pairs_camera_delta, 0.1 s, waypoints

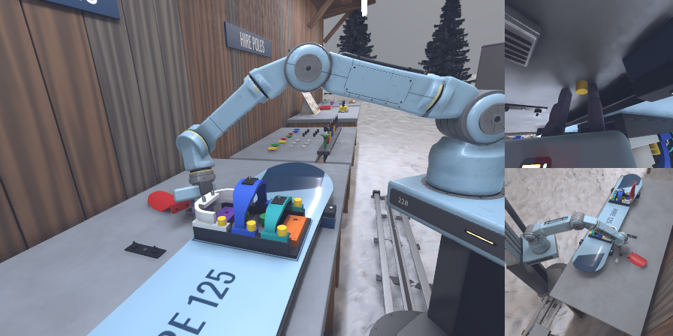R -112 126 654, 19 98 -2, 93 -17 34, 27. Base. Camera 325, -7 -95 -30

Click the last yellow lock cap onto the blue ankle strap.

position x=+0 y=+0 z=+0 rotation rx=+0.1 ry=+0.0 rz=+0.2 grip=-18 | base forward=+0 left=+0 turn_left=+0.1
